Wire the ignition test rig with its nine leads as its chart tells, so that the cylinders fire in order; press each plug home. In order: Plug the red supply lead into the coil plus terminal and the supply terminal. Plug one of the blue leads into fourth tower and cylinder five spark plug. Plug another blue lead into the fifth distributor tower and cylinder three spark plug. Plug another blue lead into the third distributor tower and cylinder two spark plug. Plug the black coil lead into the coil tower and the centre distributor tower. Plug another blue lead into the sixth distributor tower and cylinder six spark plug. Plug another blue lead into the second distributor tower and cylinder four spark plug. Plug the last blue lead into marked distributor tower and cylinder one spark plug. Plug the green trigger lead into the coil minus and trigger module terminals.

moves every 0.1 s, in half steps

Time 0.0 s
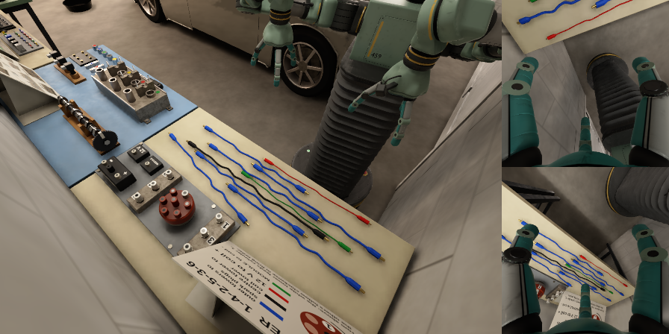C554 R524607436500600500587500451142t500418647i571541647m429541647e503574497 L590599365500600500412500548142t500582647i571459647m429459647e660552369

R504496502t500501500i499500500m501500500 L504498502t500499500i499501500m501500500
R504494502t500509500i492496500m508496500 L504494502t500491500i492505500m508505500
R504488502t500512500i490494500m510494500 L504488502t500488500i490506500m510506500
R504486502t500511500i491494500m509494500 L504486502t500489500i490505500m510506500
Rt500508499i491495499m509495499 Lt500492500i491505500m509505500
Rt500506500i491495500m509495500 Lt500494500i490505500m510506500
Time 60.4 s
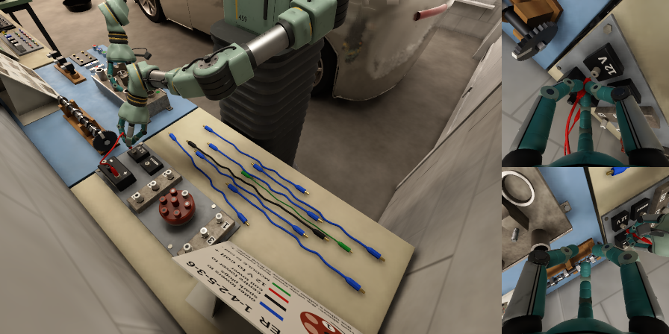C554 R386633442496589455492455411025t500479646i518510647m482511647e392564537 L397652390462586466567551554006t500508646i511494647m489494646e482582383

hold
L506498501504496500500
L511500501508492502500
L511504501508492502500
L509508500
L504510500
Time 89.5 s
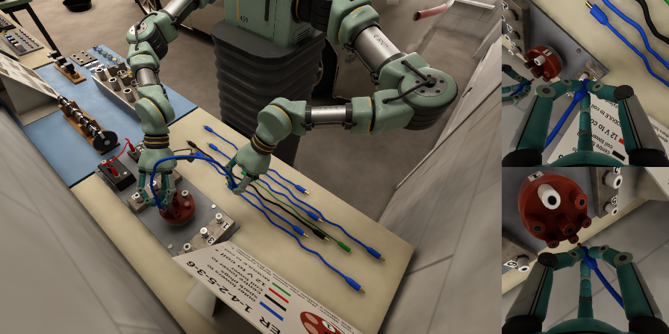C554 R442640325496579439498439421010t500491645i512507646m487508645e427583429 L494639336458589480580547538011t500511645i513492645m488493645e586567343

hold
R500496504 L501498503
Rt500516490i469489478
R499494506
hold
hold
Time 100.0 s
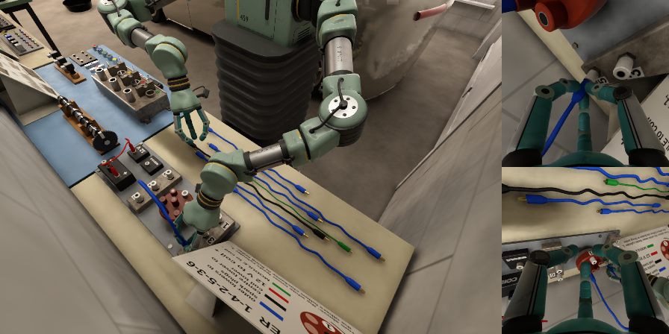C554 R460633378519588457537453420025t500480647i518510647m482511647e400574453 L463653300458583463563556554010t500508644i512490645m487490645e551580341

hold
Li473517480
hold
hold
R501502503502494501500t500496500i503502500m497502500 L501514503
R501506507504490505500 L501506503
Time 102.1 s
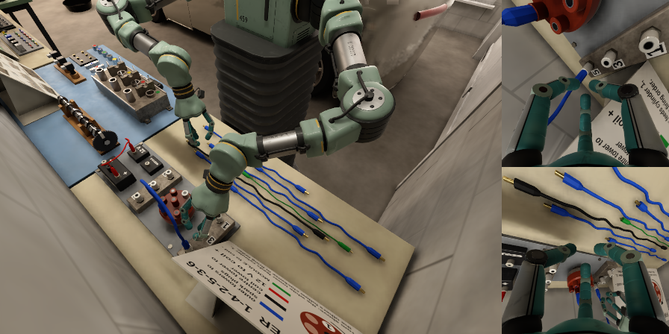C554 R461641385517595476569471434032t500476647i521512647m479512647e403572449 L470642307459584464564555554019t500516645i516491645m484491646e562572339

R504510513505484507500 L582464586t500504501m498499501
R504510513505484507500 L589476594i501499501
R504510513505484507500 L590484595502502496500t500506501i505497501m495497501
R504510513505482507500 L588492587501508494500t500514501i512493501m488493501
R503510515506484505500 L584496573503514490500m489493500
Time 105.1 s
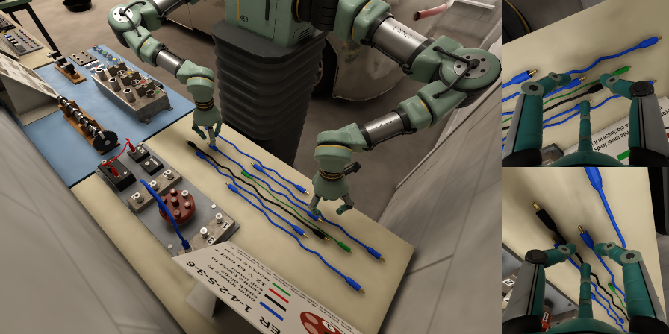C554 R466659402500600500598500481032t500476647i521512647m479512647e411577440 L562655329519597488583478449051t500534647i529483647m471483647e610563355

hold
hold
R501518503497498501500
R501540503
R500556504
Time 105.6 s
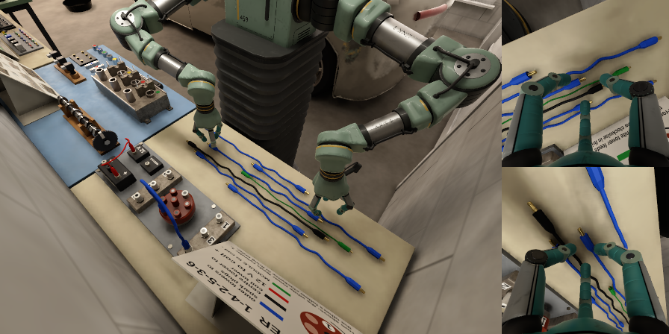C554 R466663403500600500598500482032t500476647i521512647m479512647e412580440 L562655329519597488583477448051t500534647i529483647m471483647e610563355

R500556504
R501550503
R501542503
R501528503500498500500
hold
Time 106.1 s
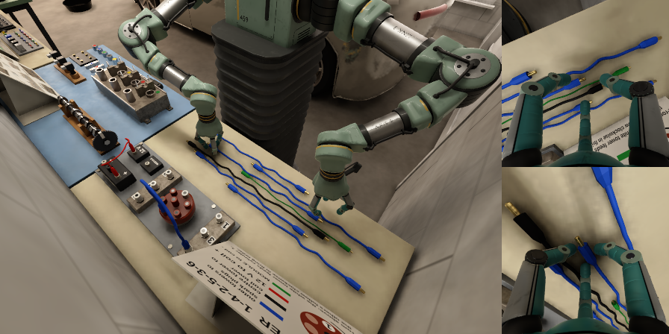C554 R466672403500600500599500483032t500476647i521512647m479512647e414588442 L562655329519597488583477448051t500534647i529483647m471483647e610563355

hold
Rt500504500i496498500m504498500
Rt500505500
Rt500505500m504498500
Rt500505500i496498500m504497500
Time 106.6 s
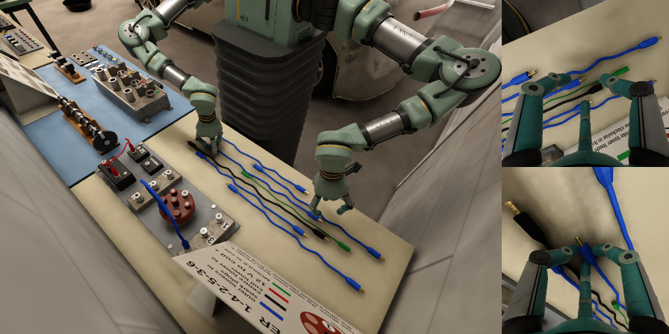C554 R466672402500600500599500483024t500480647i518510646m483510647e414588442 L562655329519597488583477448051t500534647i529483647m471483647e610563355

Rt500505500i496498500m504497500
Rt500505500i499500500m504497500
Rt500500499i501500500m505497500
Rt500508496i489493495m510494495
Rt500516491i478487487m520489487
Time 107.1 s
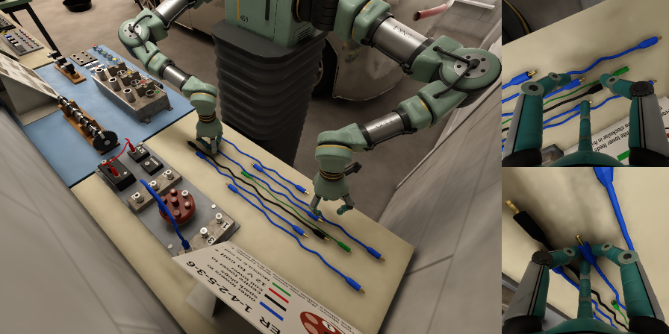C554 R467672402500600500599500483017t500485645i517509646m487506646e414588442 L562655329519597488583477448051t500534647i529483647m471483647e610564355

Rt500522488i469484479m527486480
Rt500518490m525489482
Rt500514492i471485481m524492484
R498502504m519498489
Ri472483481m519499490
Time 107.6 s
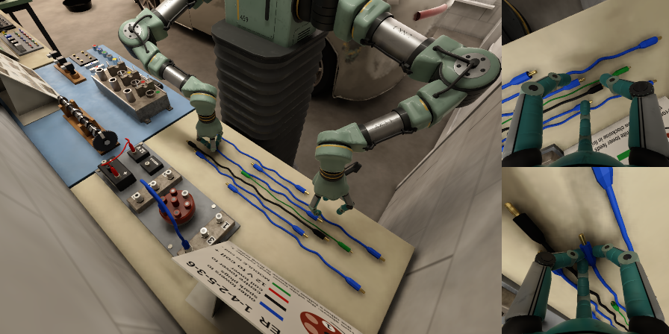C554 R466672403500600500599500483008t500490643i516510646m492500642e414588442 L562655329519597488583477448051t500534647i529483647m471483647e610563355

Ri472482481m519500490
hold
Ri472482480m520501489
R499496502
R505462496496500498500t501513493i472481479m521502489
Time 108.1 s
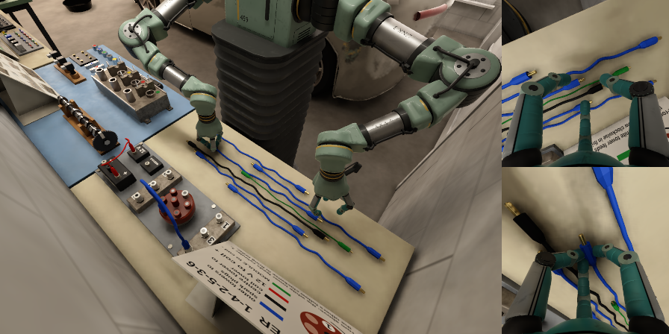C554 R466672403500600500599500483008t500491643i517510646m492500642e414588442 L562655329519597488583477448051t500534647i529483647m471483647e610563355

R512424486494498495500e489458492
R521392473489494490500t501512493i471480478m521503489e486440488
R526384464487490486500e484438492
R529384454484488483500t501511494m520503490e489442492
R530386448483486480500e488450496
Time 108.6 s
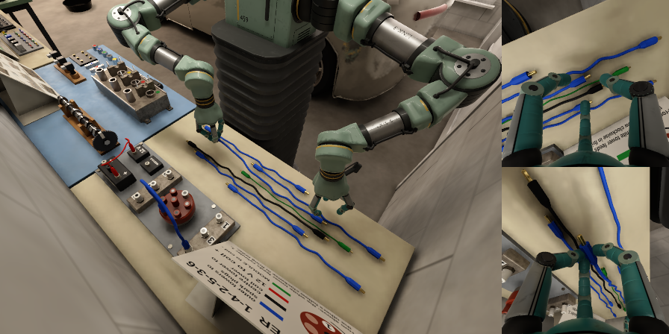C554 R471651395509599492599491489008t500491643i518510646m493502642e411577440 L562655329519597488583477449051t500534647i529483647m471483647e610564355

R531388446483486477500e493458496
R531390444483484477500t501510494i470480476m520504490e496464495
R531390444481484476500
R531392444481484476500t501510495i469480476m519505491
R531390444481486476500t500513492i469484480m518490486
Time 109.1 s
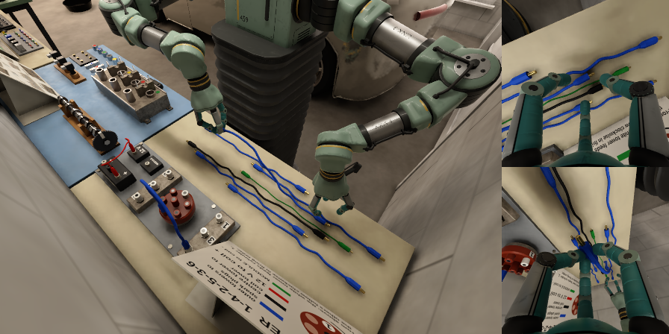C554 R478628382526595481597474503008t500492643i519509646m494503642e410568439 L562655329519597488583477448051t500534647i529483647m471483647e610564355

R531390444480486478500 L501498503
R532390442480486478500 L498502499
R531396446480484478500 L496508498
R522426462486488484500i472481480m520494486 L493510496
L493512496500502500500
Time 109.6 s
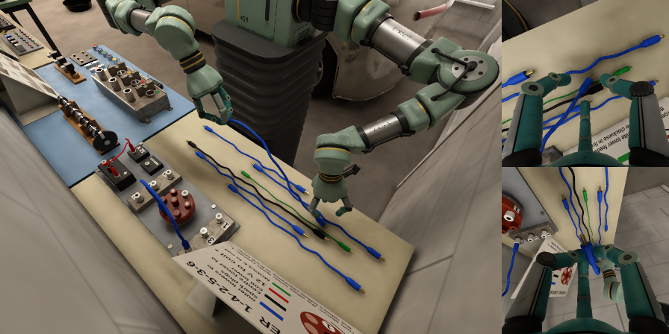C554 R485608371541587474591462516008t500491643i517511646m493500642e411563437 L562657328519597488583478448051t500534647i529483647m471483647e609564354

L495506497
hold
R500496504
Rt500514491i473480480m520495486
hold
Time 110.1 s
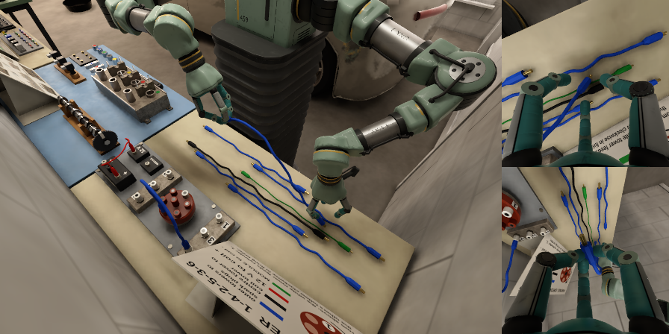C554 R485607371542587473591461517008t500492643i517511646m493500642e411563437 L561657327519597488582478448051t500534647i529483647m471483647e608565354

hold
L498508490499500497500
L497518480496500495500t500497500i497502500m503502500
L494528481t500495499i493504498m506504499
Ri473479480 L492532489497500496500t500497500i498501500m502502500
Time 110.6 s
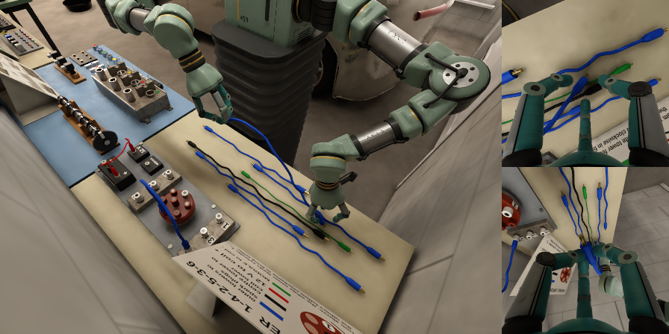C554 R485607371542587473591461516008t500491643i517510646m493500642e411563437 L561661324521597487582475448043t500530646i525486646m474485646e605566352

L490530497t500499500e468512483
L489528503498502499500e470510484
L489526508
Rm520495487 L488524510
hold
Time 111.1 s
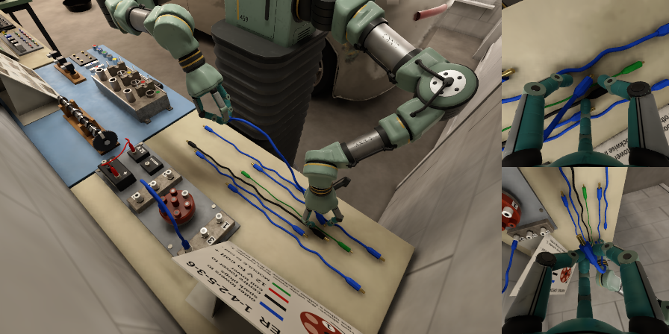C554 R485608371542587473591461517008t500492642i519509647m494501642e411563437 L559668325522597486581474448044t500530647i526485647m474485646e601568350

L495506506
hold
hold
Rt500513492i469484479m518492486
Lt500495500i495503500m504502500
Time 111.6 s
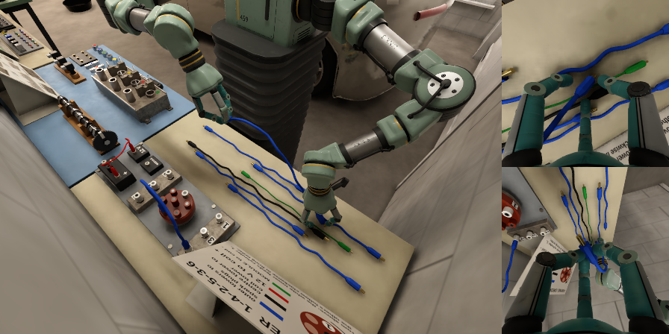C554 R485607371542587473591461516007t500492642i518510647m494501642e411563437 L558668325521597486581474448044t500530647i526485647m474485646e600569349

hold
Lt500495500i495503500m504502500
Lt500495500i495503500m504502500
Lt500495500i495503500m504502500
Ri471481480 Lt500495500i495503499m504502500
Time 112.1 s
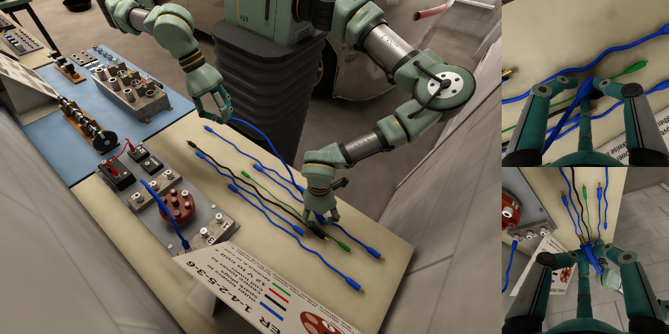C554 R485607371542587473591461516008t500492642i517511647m493500642e411563437 L558668325521597486581474448028t500521647i518489647m480488647e600569349

Lt500495500i495503499m504502500
Lt500495500i495503500m504502500
Lt500495500m504502500
Ri472481480m519494487 Lt500500499i499500500m504503500
Li500500499m504503500
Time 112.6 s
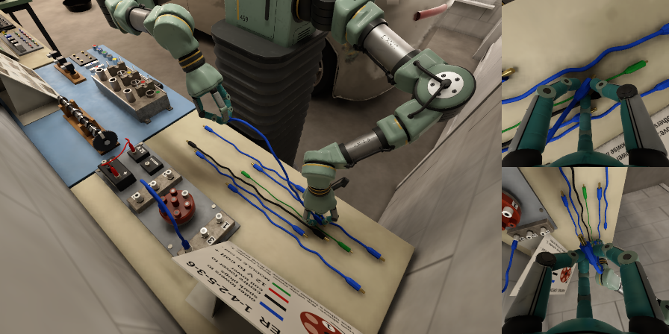C554 R485607371542587473591461516008t500492643i518510647m493500642e411563437 L558668325521597486581474448018t500517647i514491647m485492647e600569349

Lm505503500
Lt500495498i493504497m505503497
Lt500486494i482510490m516509490
Lt500478489i472516481m525514481
Ri472480480 Lt500477487i471516478m528514479
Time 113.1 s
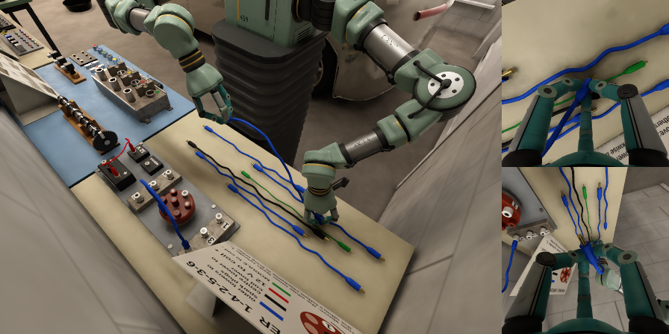C554 R485607371542587473591461516008t500492643i518510647m493501642e411563437 L558668325522597486581474448012t500515645i512493646m488495645e600569349

hold
hold
R479538505501506498500 L482462500i472517478
R458580507501510498500 L465428498502500501500m527512480
R441614510501512498500 L446400492503502504500
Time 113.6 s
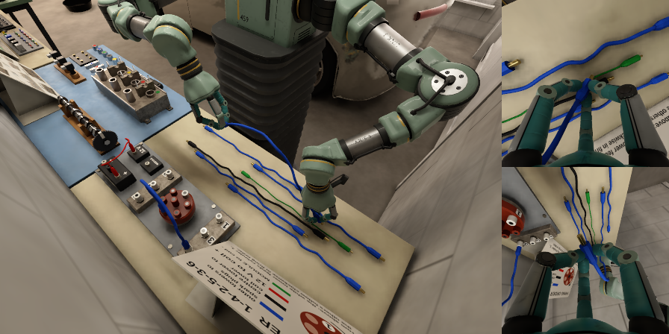C554 R481615371542587472591461513008t500491643i518509647m494500642e410567439 L555662324521597486581475448011t500514645i512493646m488495645e600567349

R436620510501512498500m519495487 L437396492506506505500
R436622510500512500500 L429398490507508508500
R438622510500514500500 L426402491507508508500
R438624510500514500500 L424404490506508510500m527511481
R438622510502514501500 L422406489506508510500
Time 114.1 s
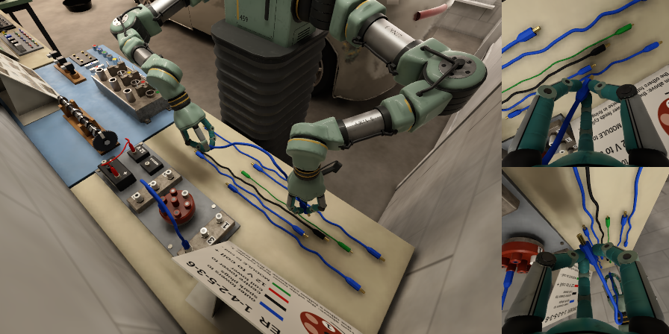C554 R468642372540586469591460505008t500491643i518509647m494501641e407585449 L540641322514598489580482442011t500514645i512493646m488495645e596561347

R441618510502514501500i472480480 L422404489508508511500
R446610508502512501500 L421404490509508509500m528510481
R457598509500510500500 L421404490509508509500e441460478
R467584507500508500500 L426410491507508508500
R479568505 L447436493
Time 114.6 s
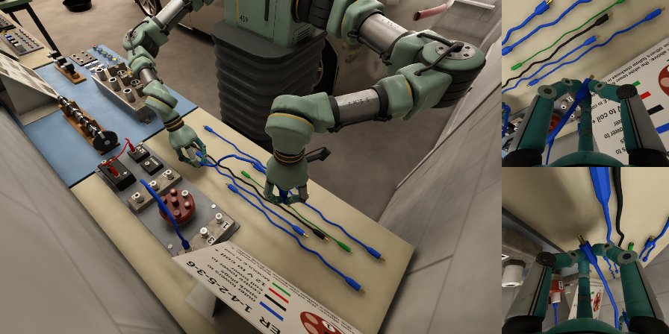C554 R458664373537587467591460497008t500491643i518509647m494501641e408599456 L523622319507600495577491437011t500514645i512492646m488495645e587554343

R489552503t500511494i478484486m514495491 L473464499
R496532503t500504498i492494496m505499497 Li472518478m528509482
Rt500499500i501500500m499500500
Rt500498500i502501500m498501500
Rt500497500i502501500m498502500
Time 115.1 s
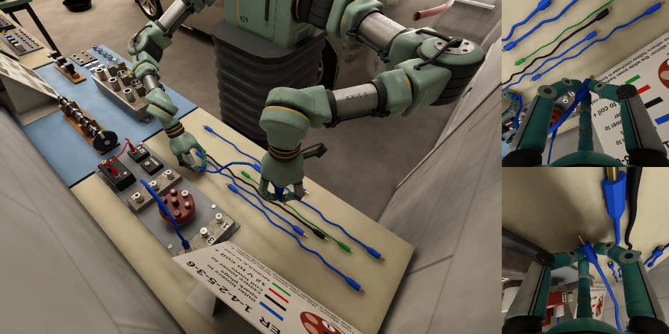C554 R457669373537587467592460497012t500490643i521511648m492501642e410603457 L521620319507600495577492436011t500513645i512492646m488494645e585552342

Rt500496500i502501499m497502500
Rt500496500i502501499
hold
Rt500498501i499499500m496503501
Rt500495502i498499500m494505503
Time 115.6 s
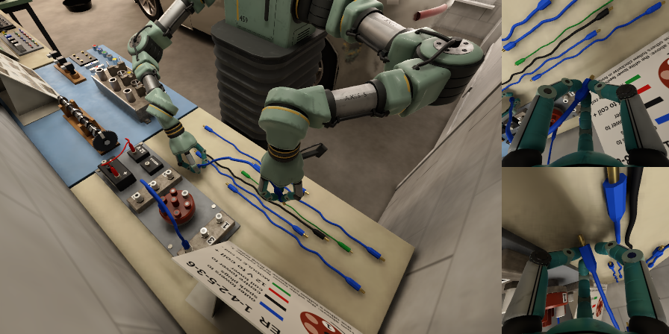C554 R457670373537587467592460497020t500485643i522511647m488504643e410603457 L521620319507600495577492436011t500513645i512492646m488494645e584552342

R500494504t500490503i501501500m490508504
R495480509502502501500t500489502i503503500m489508503
R489466512504504502500t500493502i502502500m493505502 Lt499480488i471518477m528508482
R488458514506508505500t500490501i506505500m491506501
R493460514511512510500
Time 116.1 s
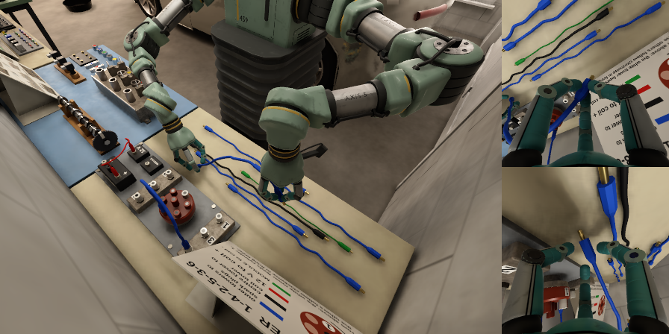C554 R455665375534588468592462493043t500470647i526515647m475514646e408600458 L521620319507600495577492436011t500513645i512493646m489494645e585552342

R498468512516520513500
R504474509520524517500m497502500
R507480508526528520500
R508484506526530523500
R508486506528532524500
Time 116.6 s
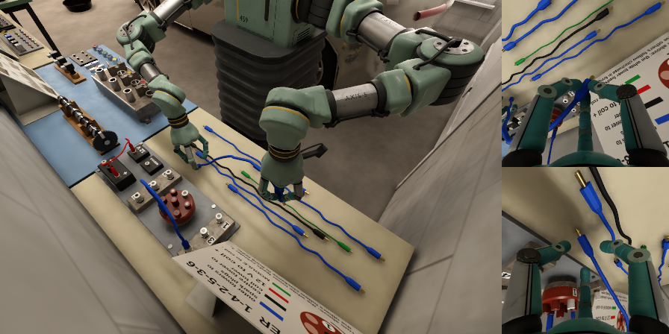C554 R455661377517596478593477471051t500466647i529517647m471517647e409592450 L521620319507600495577492436011t500513645i513493646m489493645e585552342

R508488506528534524500
R509486505528534524500
R509488505526532523500 Lt499480488i470516477
R509488505526532523500
R508488506528532524500
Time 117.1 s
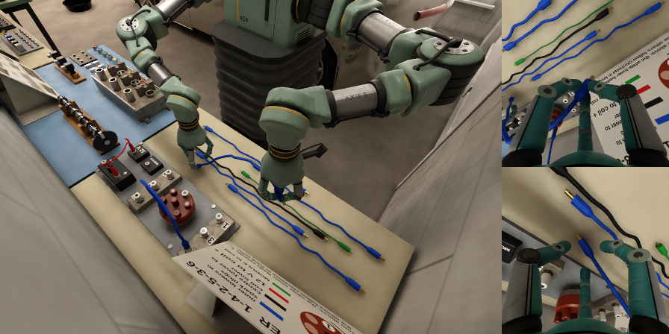C554 R457659377497600496585500447051t500466647i529517647m470517647e417582436 L521620319507600495577492436011t500513645i513493646m489493645e584552342

R508488506528532524500
R509488505526530523500
R505490503518522516500
hold
hold
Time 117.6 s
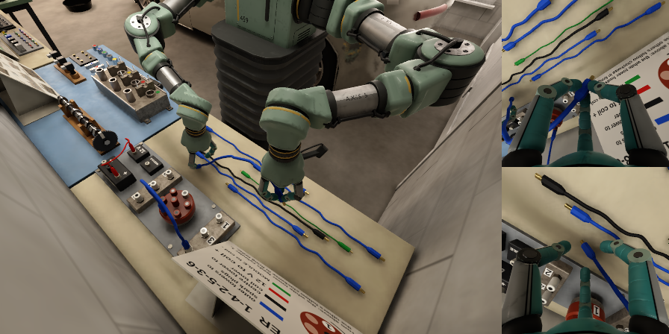C554 R458657378486598512574519435051t500466647i529517647m470517647e427577426 L521620319507600495577492436011t500513645i513493646m489493645e584552342

hold
Lt499480488i469516476
hold
R501500503
R496514500498498499500
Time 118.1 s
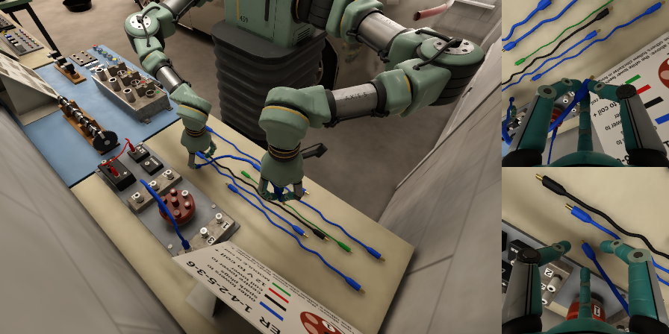C554 R457658378486598512574519435051t500466647i529517647m470517647e428576426 L521620319507600495577492436011t500513645i512492646m489493645e584552342

R491530500496496498500t500503500i497498500m503498500
R491540495t500506499i493496498m507496498
R497540494t500503500i498498500m503499500
R505534491498498499500t500506499i493495498m507496498
R511528492t500499501i501501501m499501501
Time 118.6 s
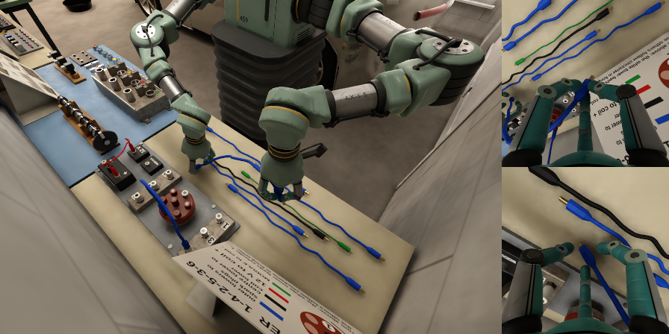C554 R457666376487599511575517436038t500473646i523513646m477513645e429582427 L521620319507600495577492436011t500513645i512492646m489493645e584552342

R509518496 L501496503t499481489
R505508498t500497500
Ri502501500
hold
hold
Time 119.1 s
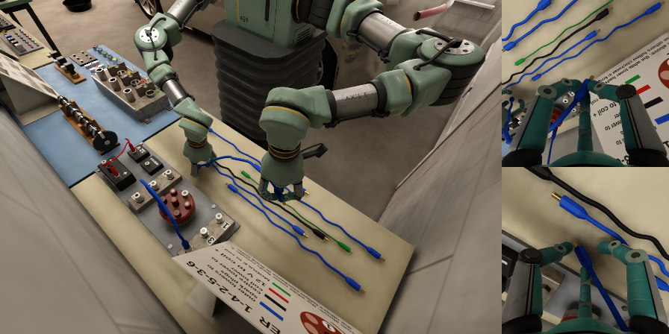C554 R458668375487599511575517436044t500470646i526515646m474515647e431585426 L521620319507600495577492436011t500513645i512492646m489493645e584552342

Rt500504500i496497500m504497500
hold
Rt500504500m504497500
Rt500504500i496498500m505498500 Lt499482489i469516475
Rt500504500i496498500m505498500
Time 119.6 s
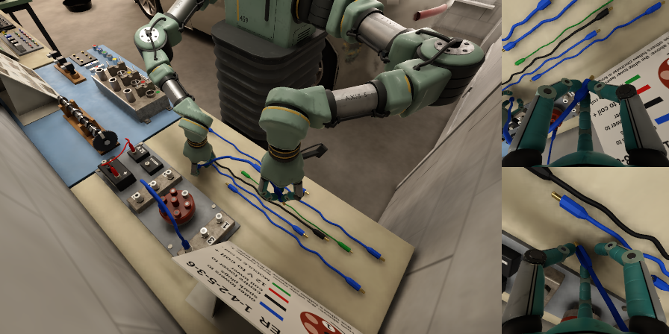C554 R458668375487599510575517436032t500475646i521512647m480512647e431585426 L521620319507600495577492436011t500513645i512492646m489493645e584552342

Rt500504500i496498500m505498500
Rt500504500i496498500m505497500
Rt500504500i496498500m504497500
Rt500504500i496498500m505497500
Rt500504500i496497500m505497500
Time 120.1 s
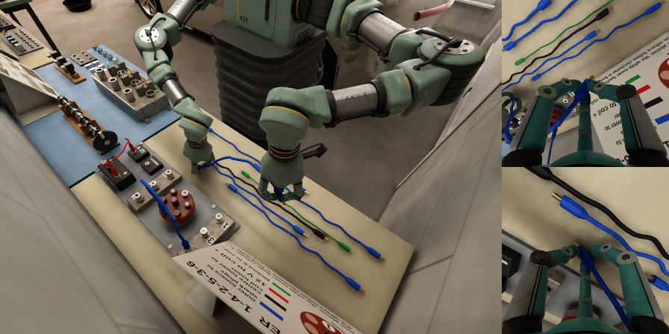C554 R457668375487599510575517436019t500481647i515509647m486508647e431585426 L521620319507600495577492436011t500513645i512492646m489493645e584552342

Rt500499500i496497500m503498500
Ri496497500m500500499
Ri495497500
Rt500510496i489494494m513493493
Rt500519492i480489486m523487486
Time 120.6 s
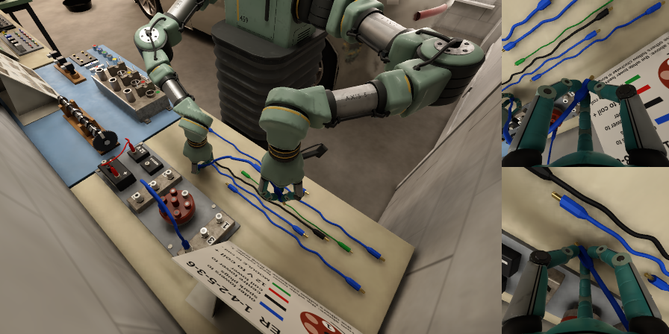C554 R457668375487599510575517436014t500482646i511505646m488507646e431585426 L521620319507600495577492436011t500513645i512492646m488493645e584552342

Rt500518491i480489485m524487485
Rt500516492
Ri480491487 Lt499482489i468516474m529509481
Lt499482490m528509482
Ri480492487 Lt499482490
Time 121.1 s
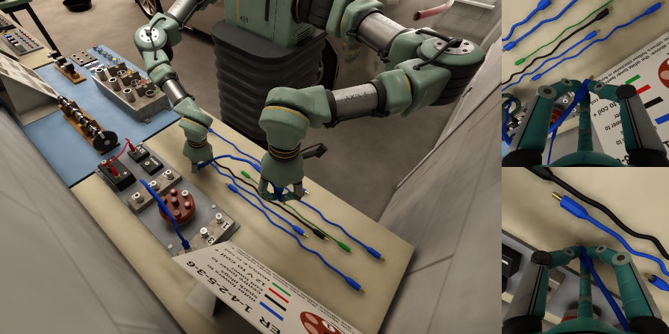C554 R457668375486599511575517436012t500483646i511504646m489507646e431585426 L521620319507600495577492436011t500512645i512492646m488493646e584552342

Lt499483490
Lt499483490m529509481
Lt499483490
R501482503496506498500 L496500507500496504500t499483490
R500452500488518496500 L487506511502484510500t499483490
R499426497480530494500 L479512518502474514500t499483490m529508482
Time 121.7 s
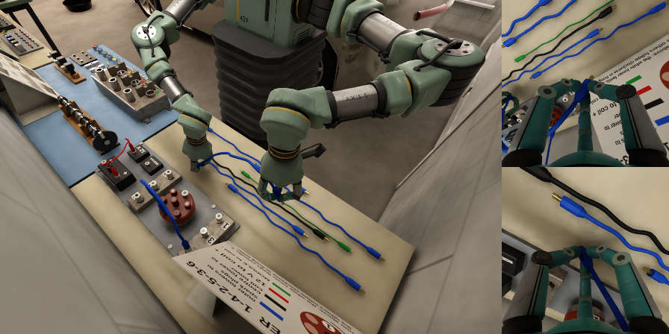C554 R458664375488599508572514432012t500483646i511504646m489507646e430583427 L520621319504600496580494440011t500512645i512492646m488493646e585552342

R500418496475536491500 L473514522502468517500t499483490
R500426496476538490500t500516492i480493487 L472516524501466519500t499483490m529509481
R500438496476538490500 L472516524503466520500t499483490m530509481
R502446496476538490500 L473518522501466519500t499483490
R503452495476538490500 L473518522501466519500t499483490
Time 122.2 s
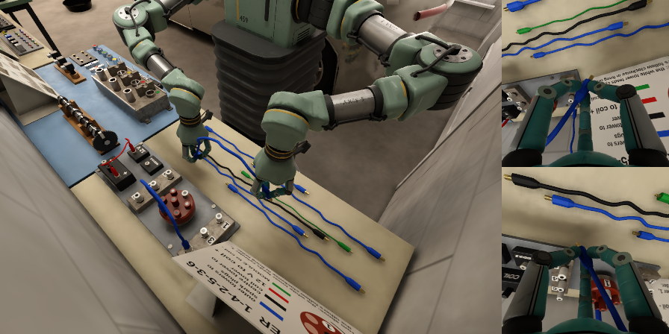C554 R458650373495600492550496414012t500483646i511505645m489507646e420573431 L514625323492600497592506461011t500512645i512492646m488493646e586555343

R503452495476538490500 L473518522501466519500t499483490
R503454495475538491500 L470518523503466520500t499483490
R502454496475538491500 L472518524503466520500t499483490
R502454496475540491500i479494488 L472516524501468519500t498483490
R502454496476540490500 L472516524501466519500t498483490
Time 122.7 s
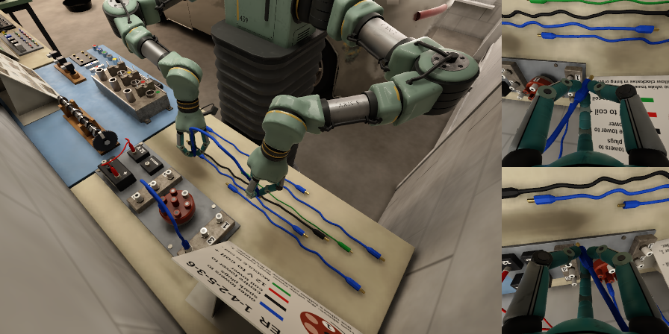C554 R458641371496597476524477406012t500484646i511505645m489507646e414569435 L507629328479598495597520485011t500512645i512492646m488493646e588558343

R503454495476538490500e483492516 L472516524501466519500t498483491
R503454495476538490500 L472518524503466520500t498483491m530508481
R503456495475538491500 L472518524503468520500t498483491
R499456493477538492500 L472518524501468519500t498483490
R495460488477536492500 L472518524501466519500t498483490
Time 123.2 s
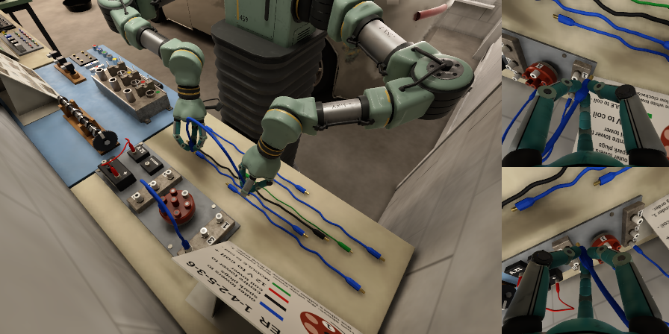C554 R459632369494592461495460408012t500484646i511505646m489507646e411566438 L501634332468594490594533509011t500512645i512492646m488493646e588561343

R485466476481530492500 L471518525502466517500t498483490
R470476462485524494500 L471518525502466517500t498483490
R455486447488516496500 L469518524501466519500t498484490
R443498432492510498500 L470518523501466519500t498484490
R437506422 L474514520502472517500t498484490
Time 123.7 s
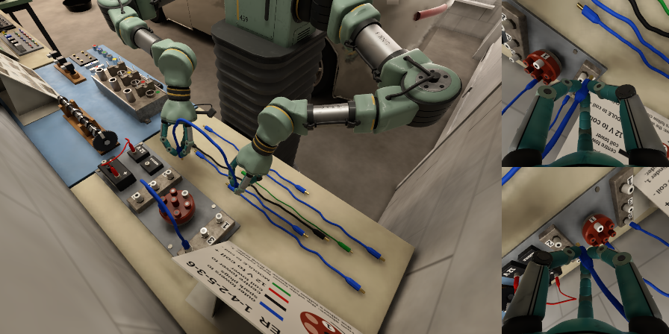C554 R451629358491588453481453414012t500484646i511505646m489507646e410566438 L495638336460590482584544532011t500512645i512492646m488493646e586565343

R440516417 L484508514501482512500t498484490i468517473
R448522414t501518490i477493485m525485482 Lt498484490
R460526418t501520489i474491483m528484479 L500498504t498484491
R470530423t501522487i472490480m530482476 L503496504500500500500t498484491
R480530435t501522487 Lt498484491
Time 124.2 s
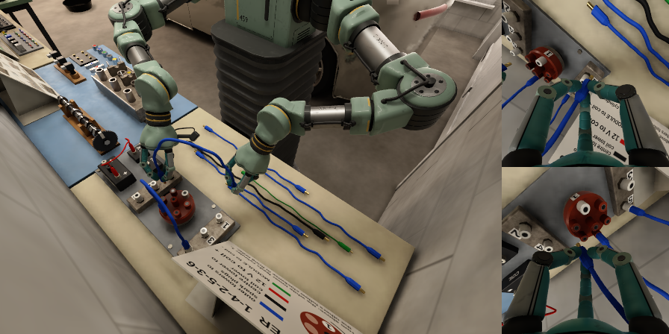C554 R441634340491588454480453414011t500485645i511506645m489507646e418571432 L493639337457588480580547537011t500513645i512492646m488493646e586567343

R487530448t501521487 Lt498484491
R492526460t501521488 Lt498484491
R494520472 Lt498484491
Rt501516491i477494486m525485482 Lt498484491
R499502497t501514493i479495489m523486485 Lt498484491
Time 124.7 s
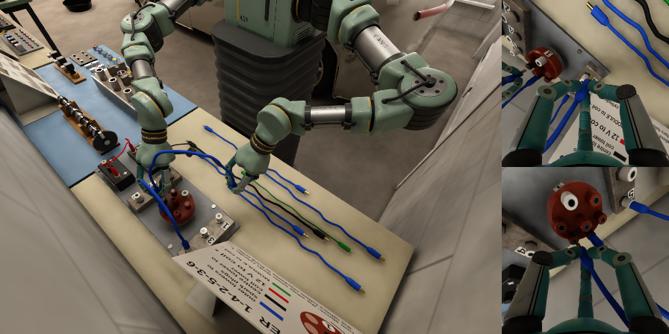C554 R439639332491588453481452414011t500485645i511506646m489507646e426576427 L493639337457588480580547537011t500513645i512492646m488493646e586567343

Rt501514493 Lt498484491
R500498504t501514493i479495488m523486484 Lt498484491
Lt498484491m530507481
Lt498484491
Lt498484491
L499498502t498484491
Lt498484491
L501500503t498484491
R500496504500502500500 L501498503t498484491
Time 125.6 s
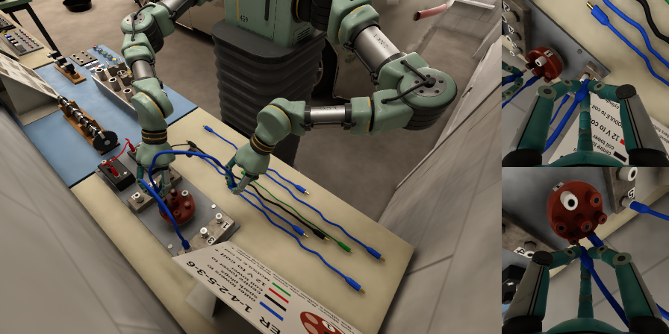C554 R439640332490588453481452414012t500484645i511506646m489508646e426576427 L493639336457588480580547537011t500513645i512492646m488493646e586567343

Lt498484491
Lt498484491
Lt498484491
Rt501514492i479496488m524486483 Lt498484491
R501498507500498500500t501514492 Lt498484491
R500502509503498499500t501514492 Lt498484491
